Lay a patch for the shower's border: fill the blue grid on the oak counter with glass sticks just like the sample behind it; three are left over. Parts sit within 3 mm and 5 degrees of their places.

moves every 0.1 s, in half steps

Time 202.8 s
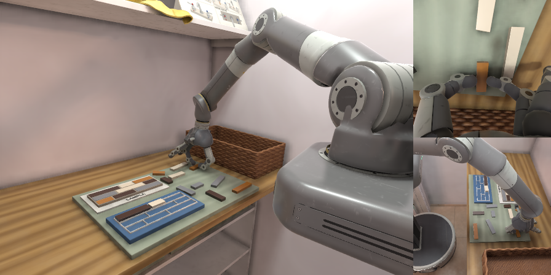C515 R494605511493600505420491559018t500478658i530625657m500519660r470624657e544475444

Rt500503500m500495500
Rt500499500m500499500
R500500500t500503498i500497503m500493496r500499501
R500492500t500507495i500493506m500486492r500495504
R500482498t500511494i500493506m500481489r500491507
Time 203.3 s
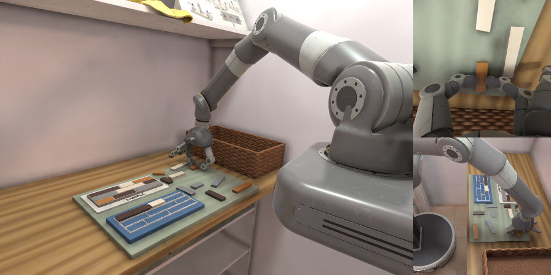C515 R494604511493600505420491559015t500478658i530622659m500517660r470623659e544474443

R498468490i500492506m500482489r500492507
R496458478t500513493i500492506m500480489r500492506
R488458453498502500500i500492506r500492506
R483468428498504498500i500492505r500492505
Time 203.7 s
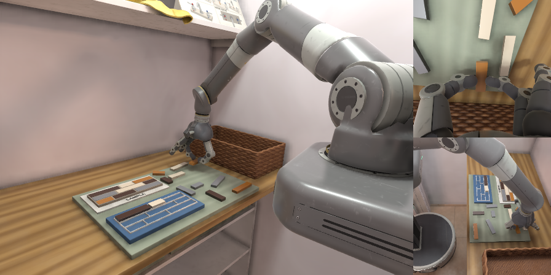C515 R493596505493600505420491559015t500478658i530612667m500517660r470612667e544466440

R480482410500506498500i500492505r500492505
R480492402500506500500i500492505r500493504
R479498398500504500500i500492505r500493504
R479500400498504500500
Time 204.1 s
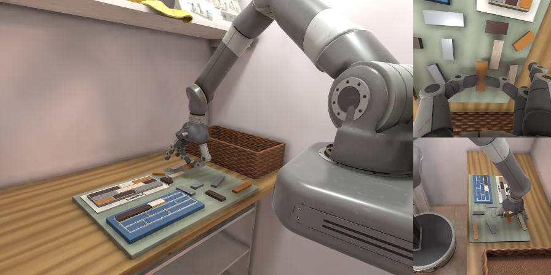C515 R488594484493600506422491562015t500478658i530603673m500516661r470603673e540454430

R477500399498506498500r500495502e478464462
R478500400
R479500400500504500500r500497501
R479502400500506500500r500496502
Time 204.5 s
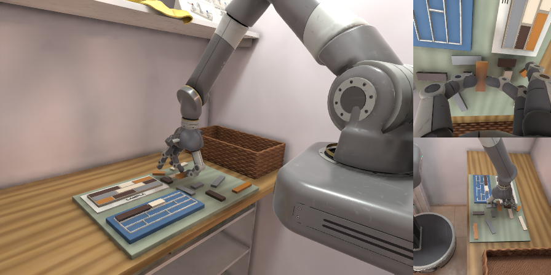C515 R483594462493600506425491565015t500478658i530600675m500516661r470598675e534446421

R480508402
R481512410498504498500
R482510424498504498500
R488506439
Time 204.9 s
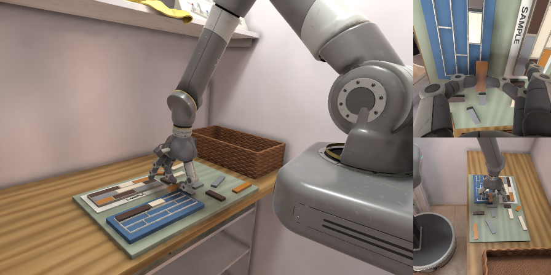C515 R479596442494600506427492568015t500478658i530600675m500516661r470595677e526442411

R492502459498502500500
R495500476
R498500490
R499500496500500500500
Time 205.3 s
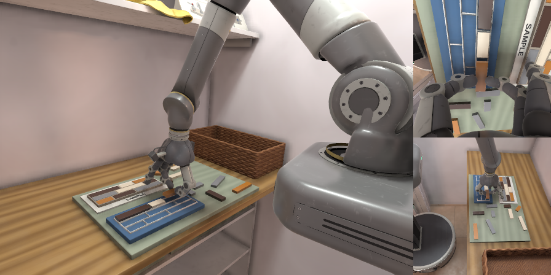C515 R478596436494600505428492569015t500478658i530599675m500516661r470594677e524441408

R500500500
hold
hold
hold
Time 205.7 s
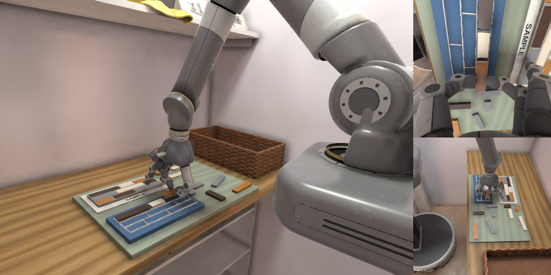C515 R478597436494600505428492569015t500478658i530599675m500516661r470594677e523441408

hold
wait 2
R498508500
R498516500502502502500
R498518502
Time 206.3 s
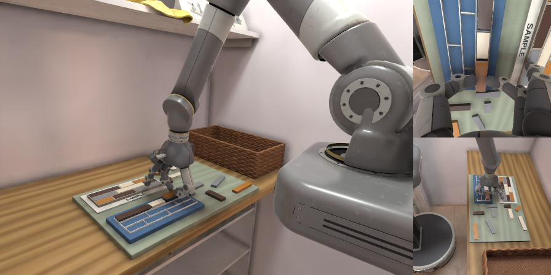C515 R477598436494600506428491569015t500478658i530599675m500516661r470594677e522442408

R498514500t500510495m500485492
R500510500t500503498m500495497
R500506500t500499500m500501500
R500502500t500497500m500502500
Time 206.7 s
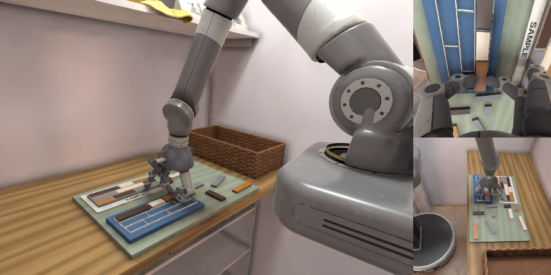C515 R477601436494600506429491569015t500478658i530599675m500517661r470594677e520444409

Rt500496500m500504500
Rt500497500i500507496m500505500r500509496
Rt500499500i500514491r500517491
Rt500501500i500519487r500517490
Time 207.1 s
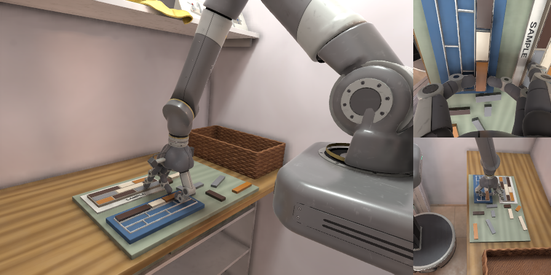C515 R477601436494600506429491569022t500475658i530603673m500521661r470599675e520444409

Ri500517488r500515490
R500498500i500512491r500513490
R500484500r500511491
R500468500i500503497r500508494
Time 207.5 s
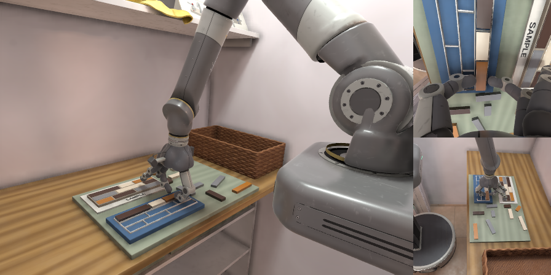C515 R477600436494600507429491569023t500476658i530623659m500522661r470620661e521443408

R502450500
R502444500i500503498
R500464500i500504496
R500488500i500503497r500501499
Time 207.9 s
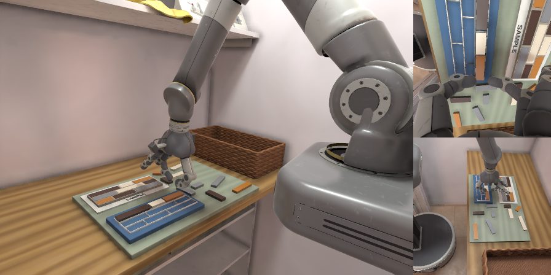C515 R478590436493600507429490569022t500476658i530623659m500522661r470623658e527437405

Ri500501499r500502498
hold
hold
Rt500492508m500508507
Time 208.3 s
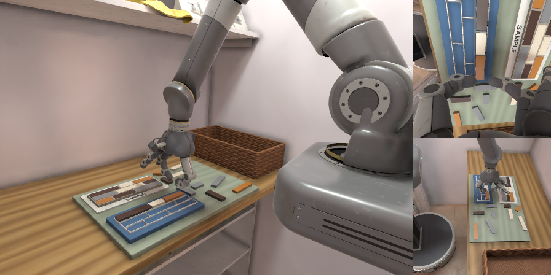C515 R477589436494600507429491569022t500476658i530625657m500522661r470623659e527437405

Rt500474518m500529517
Rt500448520m500546519
Rt500446511m500553510
Rt500455500
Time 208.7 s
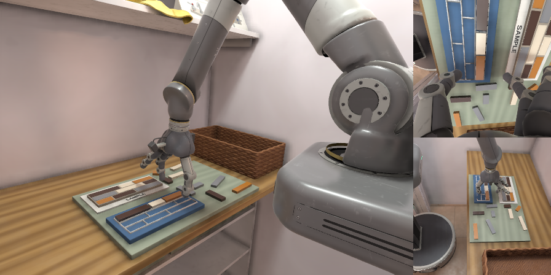C515 R477589436494600506429491569111t500433680i530625657m500567681r470623659e527437405

Rm500523497
Rt500488497
hold
Rt500502499m500497499r500502498
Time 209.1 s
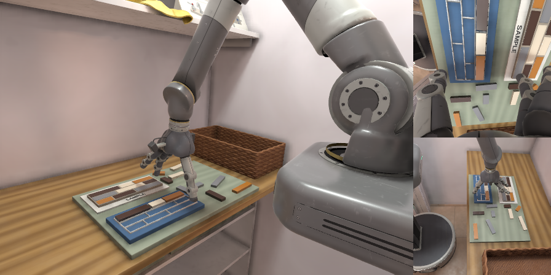C515 R477589436494600506429491569152t500408676i530625657m500590679r470623659e527437405

R501500504t500511500m500489500
R504500507498498500500t500511499m500489499
R507500513498498498500t500510499m500490499
R510500520498498498500t500508499m500489499
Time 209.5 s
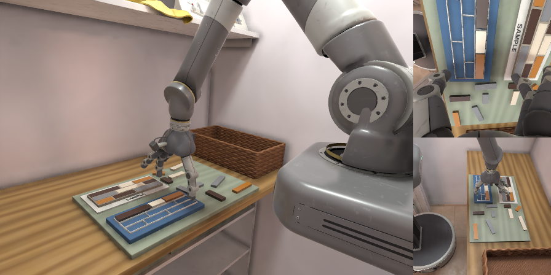C515 R478590438494600505428492569134t500420676i530625657m500577678r470622660e528437407

R512500528498496498500t500507500m500488500
R515500534497494496500t500507500m500487500
R518502537497494496500t500507500m500487500
R520508539497496496500t500507500m500487500
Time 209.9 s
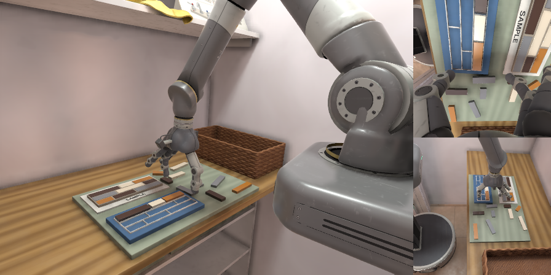C515 R481590443496600503426495566113t500427676i530625657m500563678r470622660e531439411

R517512535497496496500t500508500m500489500
R515516532497494496500t500509499m500494500
R513516526497496496500t500509499m500497500
R509510523498498498500t500510500
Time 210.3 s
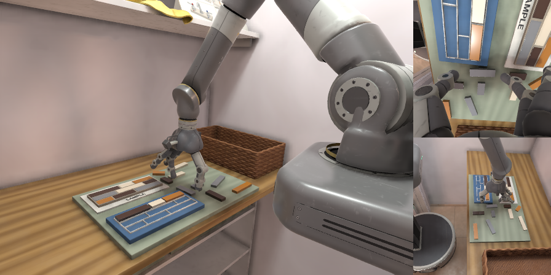C515 R485593452499600501423498563091t500437676i530625657m500552678r470622660e532443417

R507506515500498498500t500510500m500499500
R504502509t500502501i500499501m500492500r500502498
R501500504t500500501i500501500m500499500r500503497
Rt500502500i500500501m500497500r500503497
